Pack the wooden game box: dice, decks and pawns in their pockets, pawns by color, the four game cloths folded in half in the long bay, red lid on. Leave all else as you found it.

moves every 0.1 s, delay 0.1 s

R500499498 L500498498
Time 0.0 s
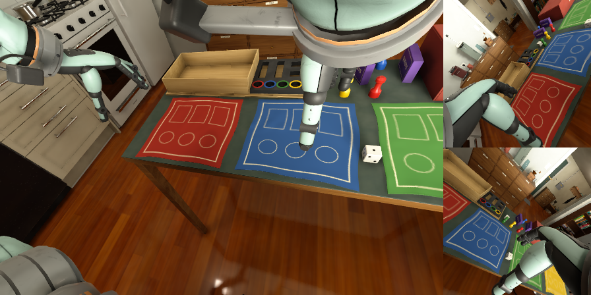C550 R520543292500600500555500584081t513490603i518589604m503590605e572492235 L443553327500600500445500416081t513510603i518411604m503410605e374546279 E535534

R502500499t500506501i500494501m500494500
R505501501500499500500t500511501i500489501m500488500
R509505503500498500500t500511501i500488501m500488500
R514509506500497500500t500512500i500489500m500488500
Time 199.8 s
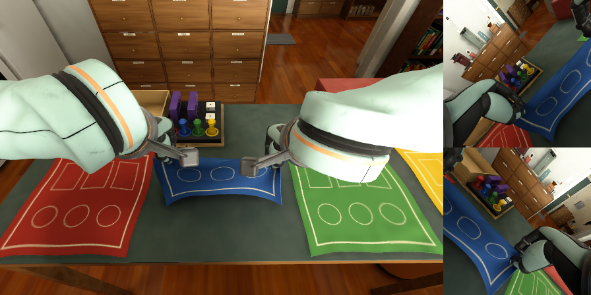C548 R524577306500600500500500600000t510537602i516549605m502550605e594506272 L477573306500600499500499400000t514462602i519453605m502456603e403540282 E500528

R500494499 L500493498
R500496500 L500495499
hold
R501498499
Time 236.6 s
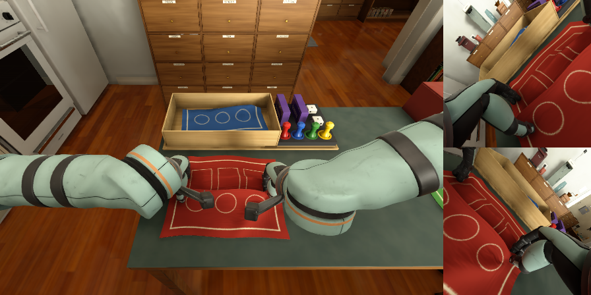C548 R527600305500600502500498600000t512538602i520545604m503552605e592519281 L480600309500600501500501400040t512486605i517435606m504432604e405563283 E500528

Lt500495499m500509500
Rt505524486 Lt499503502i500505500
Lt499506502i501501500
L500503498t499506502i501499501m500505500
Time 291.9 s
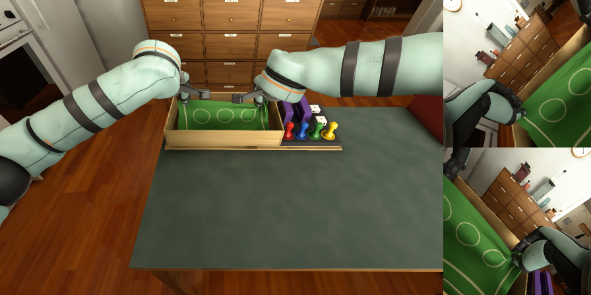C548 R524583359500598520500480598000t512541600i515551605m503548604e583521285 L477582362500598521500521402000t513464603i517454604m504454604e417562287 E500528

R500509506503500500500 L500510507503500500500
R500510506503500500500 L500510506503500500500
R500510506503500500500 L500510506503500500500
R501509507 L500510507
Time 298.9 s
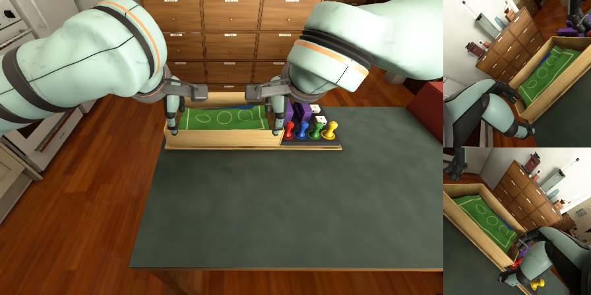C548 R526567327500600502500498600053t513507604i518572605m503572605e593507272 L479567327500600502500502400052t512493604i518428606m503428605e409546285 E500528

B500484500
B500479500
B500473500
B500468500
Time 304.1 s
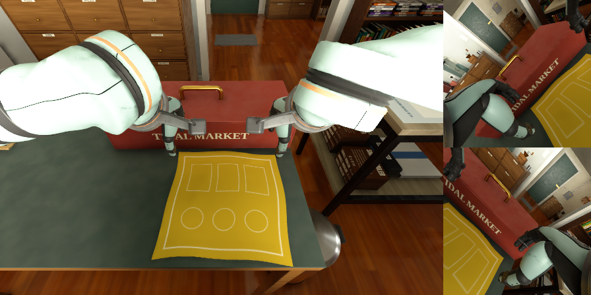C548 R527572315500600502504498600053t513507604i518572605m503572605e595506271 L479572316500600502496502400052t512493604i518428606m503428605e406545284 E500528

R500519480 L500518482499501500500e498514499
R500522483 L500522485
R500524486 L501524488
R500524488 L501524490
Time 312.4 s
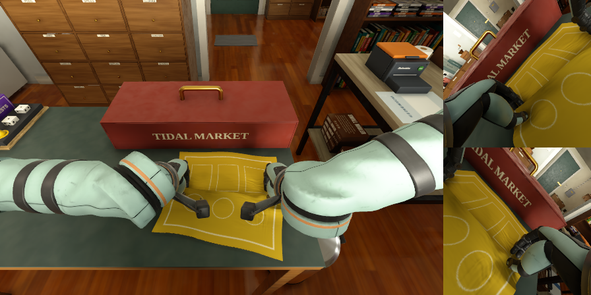C548 R527600304500600502504498600009t513531602i518551604m503554604e590519281 L480600306500600502496502400011t513471603i518449605m503448605e404564281 E500528

Rt499495502i500503501 L500503499i500494501m500498501
L500503499t500510502m500498501
Li501494501
R501502499 Lm500497501
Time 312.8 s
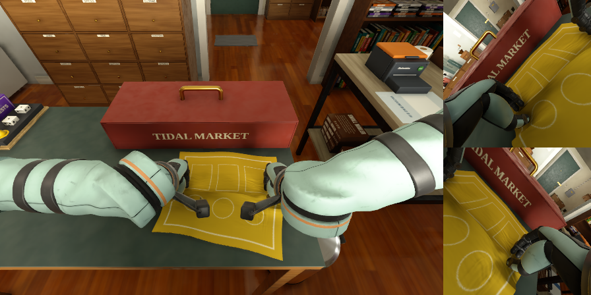C548 R527600305500600502504498600010t513531603i518552604m503554604e590519281 L480600306500600502496502400016t513476604i517447605m503447605e404563282 E500528

R501501499 Lt500509501
Lt500508501
R500502499 Li500497500
L500502499
Lt500503501i500501500m500500501
R500501499t499494502i500502501 L500503499t500497499i500505499m500501499
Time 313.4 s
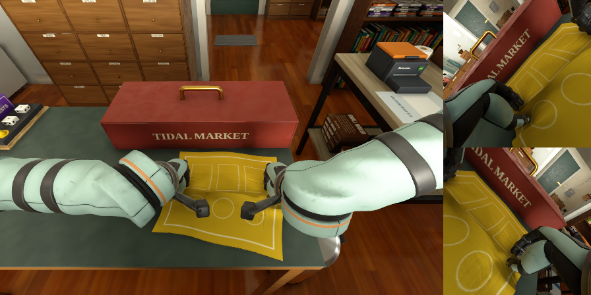C548 R527600305500600502504498600010t513531603i518553604m503554604e590519281 L480600306500600502496502400018t513476604i518444606m504447605e404563281 E500528

Rt499493502m500501501 Lt501487496i499511497m500504498
Rt499492502i500503501m500502501 Lt502477492i499516494m500508497
R501502499t499492501 Lt503477492i499514495
Rt499490501 Lt502485494
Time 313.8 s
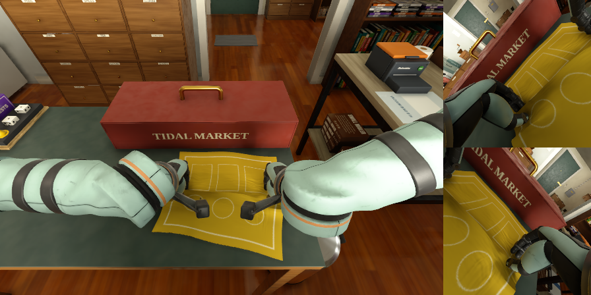C548 R527600305500600502504498600011t513530604i518553605m503554605e590519281 L479600306500600501496501400003t513468602i517454603m504451604e404563281 E500528

Rt499489501i500504500m500503500 L500501499t501490496i500506498m500502500
Rt499489502i500504501m500503501 L501502500t501494498i500504499m500500501
Ri500504501m500503501 L500503500t500497500i500502500m500499501
Rt499489502i500504501 Lt500499500i500501500
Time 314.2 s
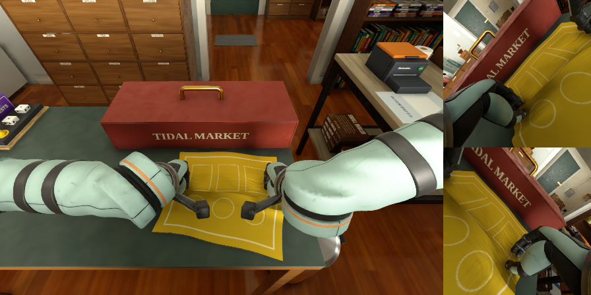C548 R527600305500600502504498600016t513526603i518555605m503555605e591519281 L480600306500600502496502400000t513466602i517454603m504454603e404564281 E500528

Rt500495501i500500501m500499500 Lt500500501i500500501
R500503499t500503499i500496499 Lt500501501i500499501m500498501
Rt501511497i500491498m500496499 Lt500504502i500497502m500496502
R500502499t502517495i500488496m500494498 L500503499t499505502i500495502m500496502
Rt502517494i500486496m500494498 Li500496502
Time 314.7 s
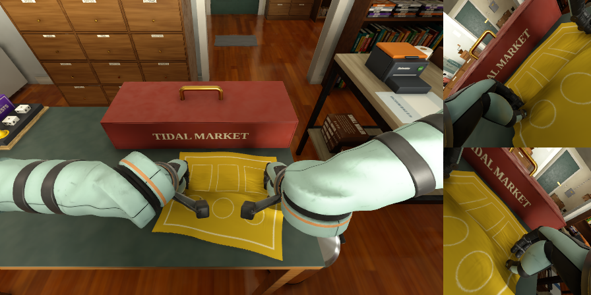C548 R527600305500600502504498600010t513531602i518554605m503554605e591519281 L480600306500600502496502400000t513467603i517454604m504453604e404564281 E500528

Rt502518491i499483493m500492497 L500502499t499505502i500495502
Rt501510495i499490496m500495498 Li500496501
R500501498t499487505i500505502m500503502 Lt500499500i500501500m500500501
Rt500495503i500498500m500503502 Lt501494498i500504499m500502500
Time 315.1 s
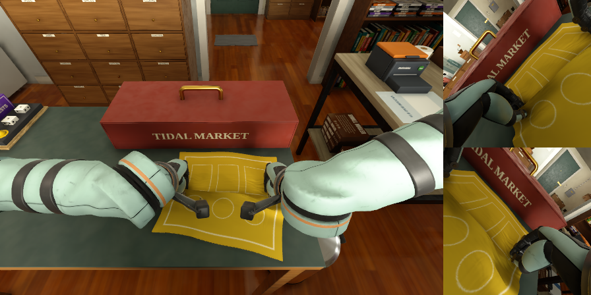C548 R527600304500600502504498600000t513542599i517547603m503547602e590519281 L480600306500600502496502400001t513467603i517453605m504452604e404563281 E500528

Rt499488505i501503502m500503503 Lt501492497i500506498m500503499
R501502499t500501501i500499500m500500501 Lt501491497i500506498m500503499
Rt502514495i500492497m500496499 Lt501488496i500508497m500504499
Rt504526486i499484492m500492496 Lt501485494i499510496m500504499
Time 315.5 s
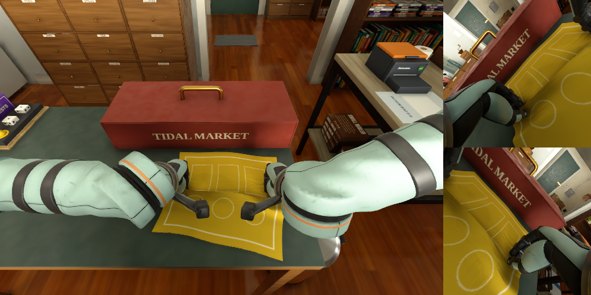C548 R527600304500600502504498600002t513534603i518548604m503549604e591519281 L480600306500600502496502400000t513466603i518454605m504454604e404563281 E500528

Rt504525486i499483492m500491496 Lt503475487i499517491m500507496
Rt504520488 Lt504472484i498520490m501509495
R500499500500500500500t501490505i500506502m500503503 L500499499500500500500
Rt501493505m501500503
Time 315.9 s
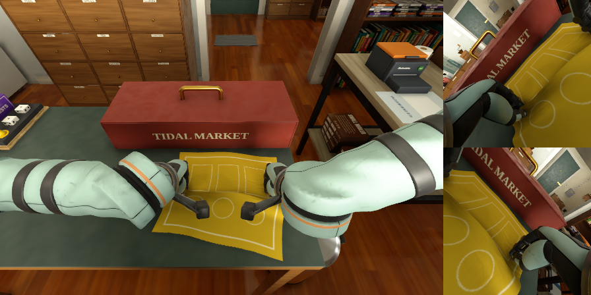C548 R527600305500600502504498600000t512544600i518546604m503545603e591519281 L480600306500600502496502400000t513465603i517454605m504456604e404563281 E500528

Rt501495504m501499502
Rt500500502i500504501m500497501 Lt504472484m499508496
Rt500502501m500496501
Rt500503500m500495500
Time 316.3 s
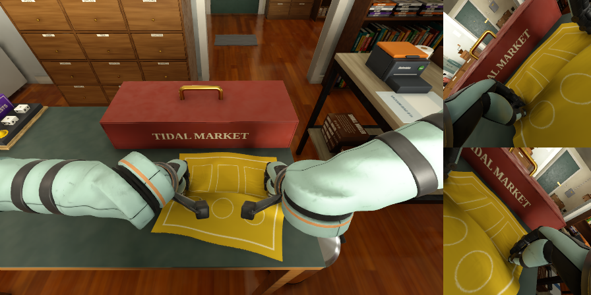C548 R527600305500600502504498600000t513538605i518551605m503544605e591519281 L480600306501600502496502400000t513465603i519455605m505456604e404563281 E500528

R500501498m500498499
Rt501515494i500490497m501493497 Li497519490
Rt503526487i499482493m501489494
Rt504531481i499479490m501487493
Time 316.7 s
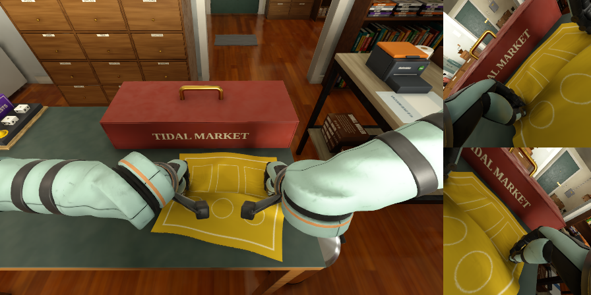C548 R527600304500600502504498600000t513542604i518549605m504542605e591519280 L480600306501600502496502400000t513464603i519455605m504456604e404563281 E500528

Rt504529482
hold
hold
hold
hold
Rt505526484
Rt505526484
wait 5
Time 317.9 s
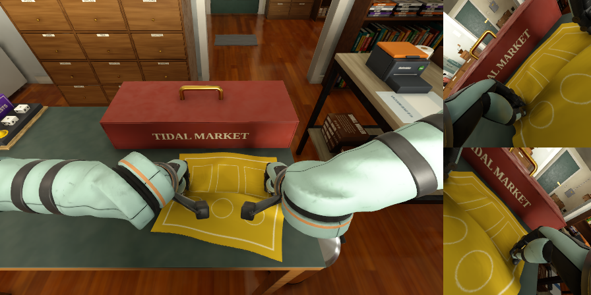C548 R527600304500600502504498600000t512547602i517549605m504539604e591519280 L480600306501600502496502400000t513464603i519455605m504456604e404563281 E500528

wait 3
R500499499
R500497499
R500493499
R500490498t505524485i499481491m501491495
R500487498499500500500t502508496i500492498m500504500
R499486498499501500500t501473506i500518504m498528504
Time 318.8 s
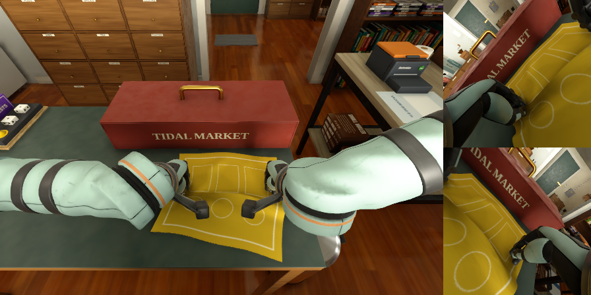C548 R527598304500600502504498600000t512547602i518549605m503539604e591517280 L480600306501600502496502400000t513464603i519455605m504456604e404563281 E500528

R499488496499503500500t499450504i500535501m499539503
R499491495500504500500t499452503i501533499m499536502
R499493495500503500500t500465497i499521496m502520498
R499495496500502500500m502513497
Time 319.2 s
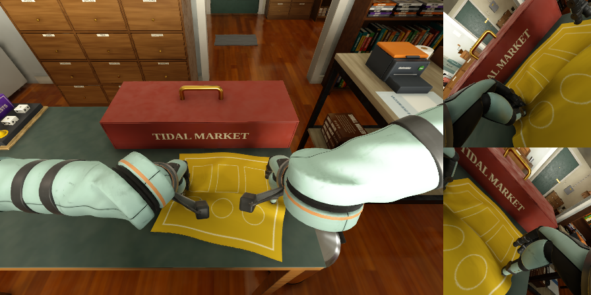C548 R527593303500600501508499600054t512509607i519578607m502574608e591514278 L480600306501600502496502400000t513464603i519455605m504456604e404563281 E500528

hold
hold
hold
hold
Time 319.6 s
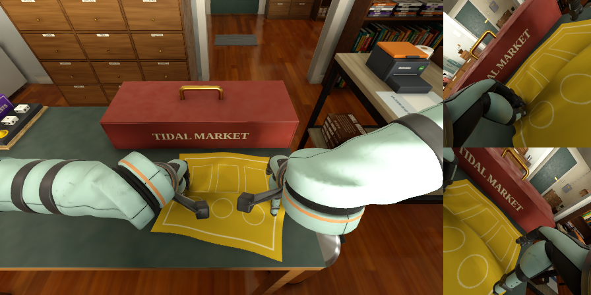C548 R526592302500600501510499600079t512493604i517583606m504586605e591514278 L480600306501600502496502400000t513464603i519455605m504456604e404563281 E500528

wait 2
R500500499t500499500i501504499m500501500
R500501499
R500503500
R499505500
R499507500
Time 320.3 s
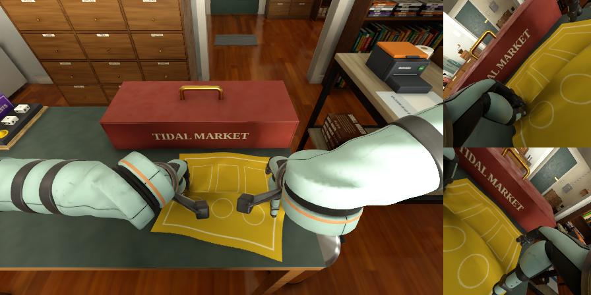C548 R526593302500600501510499600081t512492604i518586605m504587605e590514279 L480600306501600502496502400000t513464603i519455605m504456604e404563281 E500528

R500508500
R500507500
R499506500
R500504500
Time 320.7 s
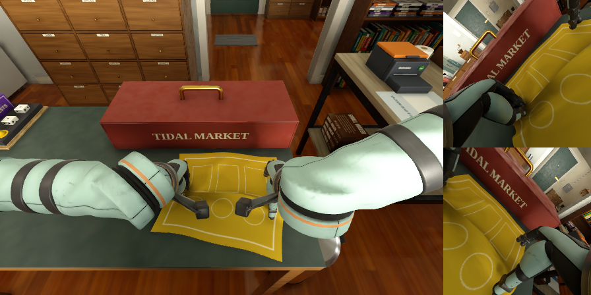C548 R526597303500600501510499600081t512492604i518587605m504587605e589517280 L480600306501600502496502400000t513464603i519455605m504456604e404563281 E500528

R500502500
hold
R500499499
hold
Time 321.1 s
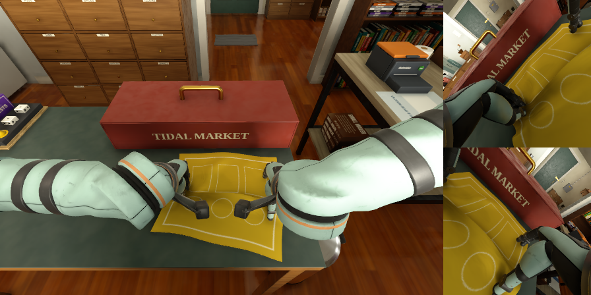C548 R526599303500600501510499600081t512492604i518587605m504587605e589518281 L480600306501600502496502400000t513464603i519455605m504456604e404563281 E500528

hold
R500500499t500501500m500499500
R500502499
hold
hold
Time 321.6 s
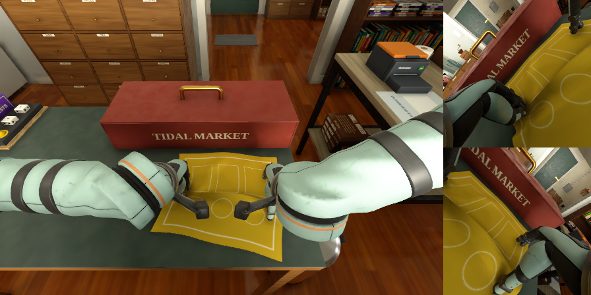C548 R526599303500600501510499600081t512493604i518587605m504587605e588518281 L480600306501600502496502400000t513464603i519455605m504456604e404563281 E500528

R500500499
hold
R500500499
R500500499
R500501499
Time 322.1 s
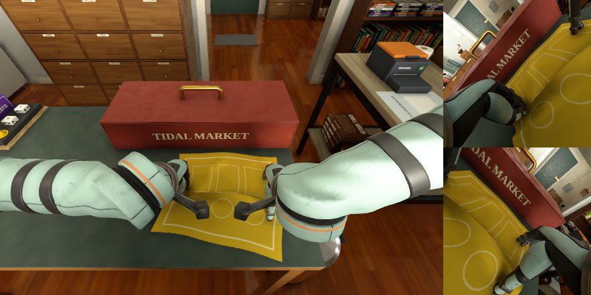C548 R526600303500600501510499600081t512493604i518587605m504587605e588518282 L480600306501600502496502400000t513464603i519455605m504456604e404563281 E500528

Rt501500500
R500501500499500500500
hold
Rt501504501m500498501
Rt500508502i500497501m500497501
Rt500513502i499494502m500495501
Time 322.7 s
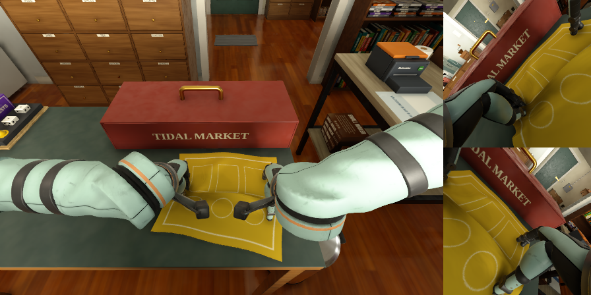C548 R526600303500600501510499600081t512493604i518587605m503586605e588519282 L480600306501600502496502400000t513464603i519455605m504456604e404563281 E500528

R500502499
Rt501519502i499490502m500492501
R501501499t502529500i499483503m501488501
Rt502535498i500479502m501486500
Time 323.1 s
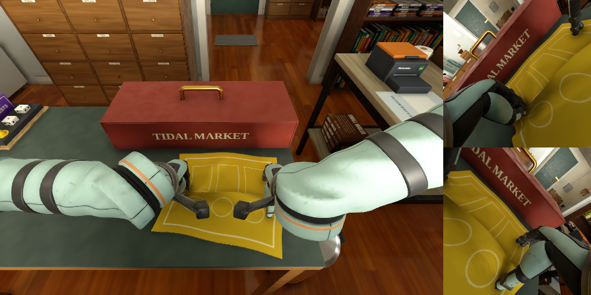C548 R526600303500600501510499600073t512499605i517583606m503585605e588519282 L480600306501600502496502400000t513464603i519455605m504456604e404563281 E500528

Rt502532496i500482501m500489500
Rt502526494i500486499m500493499
Rt502524489i500480493m500484497
R500502497t501511494i500484494m500487498 Li497519490
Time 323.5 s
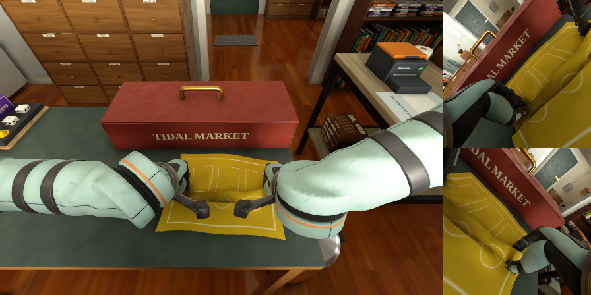C548 R526599304500600501510499600025t514531603i517566609m504571605e589518282 L480600306501600502496502400000t513464603i519456605m504456604e404563281 E500528

Rt499491502i500495496m500498500
R500501498t498469507i501515500m500512502
Rt498464506i501521501m500515502
Ri501522500m500514501 L500499500
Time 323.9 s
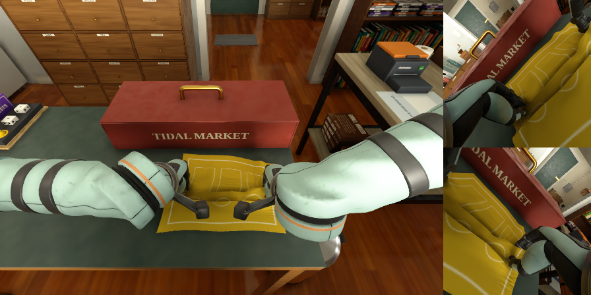C548 R526600303500600501510499600019t514529602i517557604m504564604e588518282 L480600306501600502496502400000t513464603i519455605m504456604e404563281 E500528

Rt500483500i501517499m500510500
Rt500486499i500507499m500508500
Rt500488499i500499500
Rt500490499i500496501m500505500
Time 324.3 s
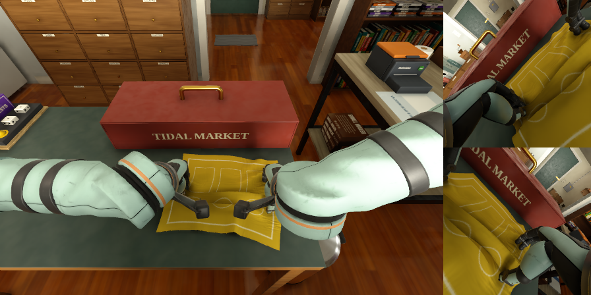C548 R526600303500600500510500600060t513506605i518580605m504576605e588518282 L480600306501600502496502400000t513464603i518455605m504456604e404563281 E500528

Rt500496499
R501501500t500502500i500498500m500501500
Rt501517501i499491500m500495500
Rt501530499i499482499m500491500
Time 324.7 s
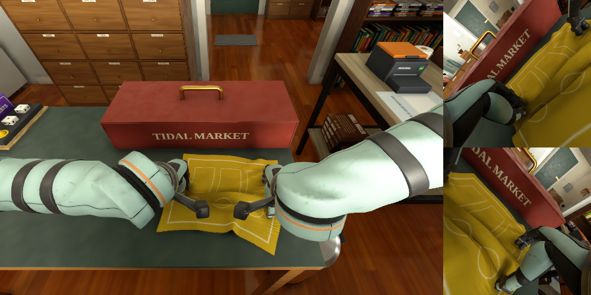C548 R526600303500600501509499600066t513498604i518577605m504576605e588519282 L480600306501600502496502400000t513464603i518455605m504456604e404563281 E500528

Rt502538495i499476498m500487499
R500502500t502536492i500479496m500487498
Rt502525493i500486496m500488498
Rt501508497i500495499m500493500
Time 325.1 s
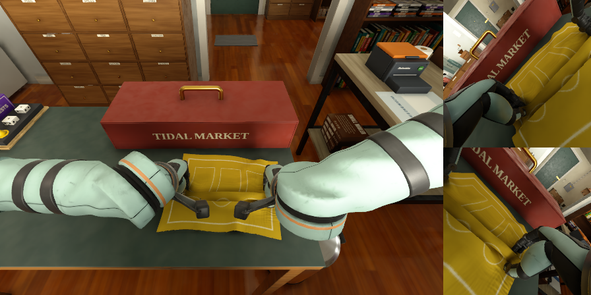C548 R526600303500600500510500600018t514529602i517554604m504564604e588519282 L480600306501600502496502400000t513464603i518455605m504456604e404563281 E500528

Rt499490503i500507502m500499501
Rt498477505i500516503m500506502
Rt498474505i500518503m500508502
Ri501516502m500508502
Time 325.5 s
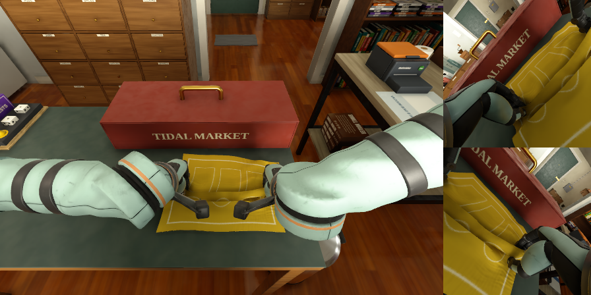C548 R526600303500600501509499600018t514528602i517555604m504562604e588519282 L480600306501600502496502400000t513464603i518455605m504456604e404563281 E500528

Rt500485501i501514501m500508501
Rt500487501i501512500
Rt500488500m500506500
R501502499t500489500i500508500m500504501
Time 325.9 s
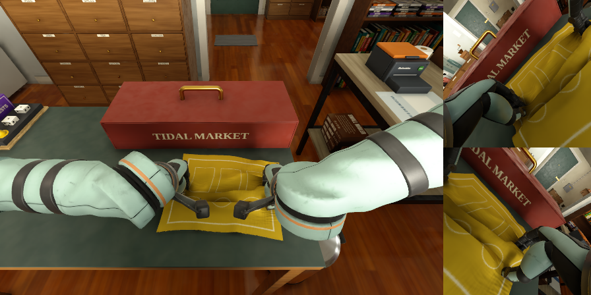C548 R526600303500600501509499600043t513514604i518568605m504569605e588519282 L480600306501600502496502400000t513464603i518455605m504456604e404563281 E500528

Rt500489500i500499500
Rt500497501i500496500m500498501
Rt500501500m500497500
Rt500502500i500495500
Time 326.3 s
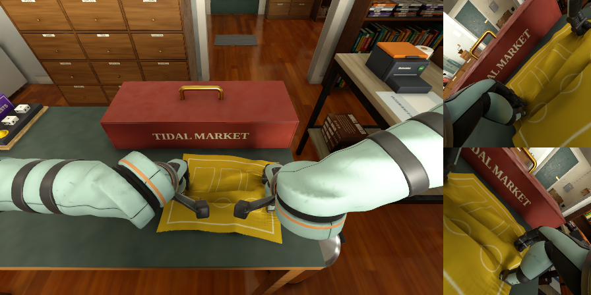C548 R526600303500600500509500600050t513509604i518573605m504570605e588518282 L480600306501600502496502400000t513464603i518455605m504456604e404563281 E500528

Rt500505500i500497500m500498500
R501501499t501516498i499491499m500494499
Rt502527494i499484497m500490498
Rt503534490i499480496m500486497
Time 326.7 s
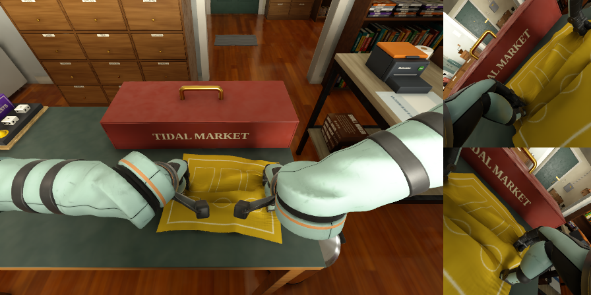C548 R526600303500600500509500600045t513511605i518567605m504570605e588518282 L480600306501600502496502400000t513464603i518455605m504456604e404563281 E500528

R500502500t502525492m500489498
Rt500507499i500495500m500492500
R500500498t499495503i500501501
Rt499493504m500496501
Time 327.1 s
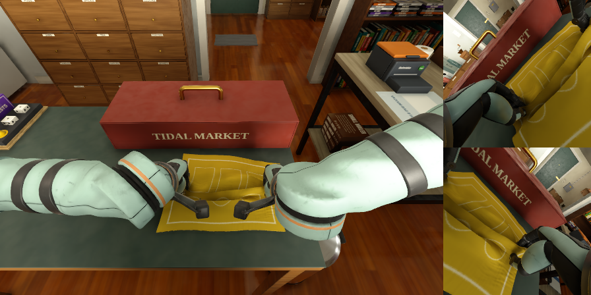C548 R526600303500600501510499600004t515539598i517551603m504559603e588519282 L480600306501600502496502400000t513464603i518456605m504456604e404563281 E500528

R500502498t499493503i500502501
Rt499494502i500503501
Rt499491502i501506501m500500501
R500501498t499486502i501509501m500503501
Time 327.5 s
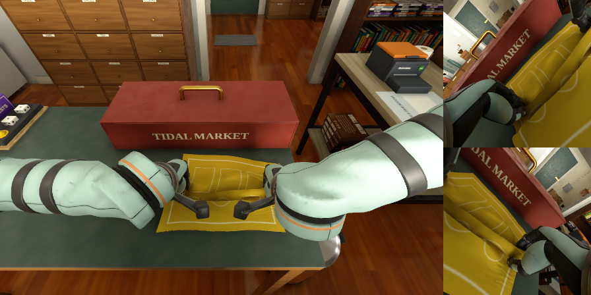C548 R526600303500600501510499600011t513532602i517552604m504558604e588519282 L480600306501600502496502400000t513464603i518455605m504456604e404563281 E500528

Rt500486502i501510501m500504501
Rt500486502i500508501m500505501
Rt500486502i500507502
Rt500486502i500507502m500505502
